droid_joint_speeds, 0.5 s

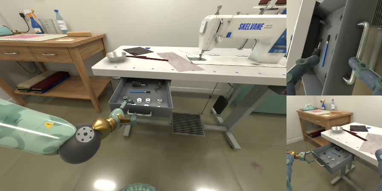R joints 31 34 -6 108 121 -81 35, 367 -95 356, -7 99 -7, 100 8 4, 83, tips 0 -49 96, 0 49 97. L joints -46 39 -20 120 -80 -55 136, 201 266 69, 88 34 -33, -16 -45 -88, 31, tips 0 21 97, 0 -20 97. Torso joints 320. Camera 87 67 308, 48 61 -62, 78 -62 0

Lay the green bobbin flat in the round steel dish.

[0.00, 0.00, 0.00, 0.00, 0.00, 0.00, 0.00, 0.00, 0.000, 0.000, 0.000, 0.000, 0.000, 0.000, -0.12, 0.28, 0.50, 0.53, 1.45, -0.01, -0.02, 0.63, 0.000, 0.000, 0.000, 0.000, 0.000, 0.000, -0.001]
